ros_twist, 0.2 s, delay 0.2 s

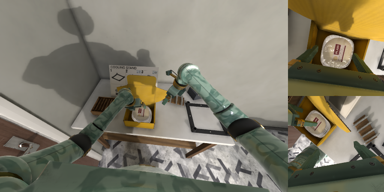R 507 -110 249, 14 19 -97, 82 -57 0, 110. L 501 100 114, 31 -21 -93, 0 -98 22, 110. Base. Head 6 49. Camera 105 7 702, 66 7 -75, 10 -99 0

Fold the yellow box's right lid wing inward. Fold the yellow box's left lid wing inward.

right_twist: {linear: {x: 0.000, y: 0.000, z: 0.000}, angular: {x: 0.00, y: 0.00, z: 0.00}}
right_gripper: {position: 0.110}
left_twist: {linear: {x: 0.008, y: 0.158, z: 0.151}, angular: {x: 0.25, y: -0.04, z: -1.00}}
left_gripper: {position: 0.110}
cmd_vel: {linear: {x: 0.000, y: 0.000}, angular: {z: 0.00}}
head: {pan: 0.00, tilt: 0.00}
